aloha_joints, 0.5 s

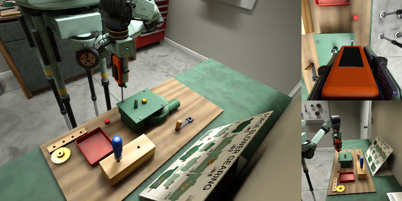R joints -66 114 52 118 50 108 26, 539 -14 251, 2 1 -100, -100 4 -2, 41. Torso joints 615. Camera 994 -318 623, -51 54 -68, 67 74 8
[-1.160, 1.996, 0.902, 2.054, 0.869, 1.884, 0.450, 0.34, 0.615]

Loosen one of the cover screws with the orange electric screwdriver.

[-1.160, 1.985, 0.917, 2.067, 0.877, 1.874, 0.448, 0.27, 0.614]
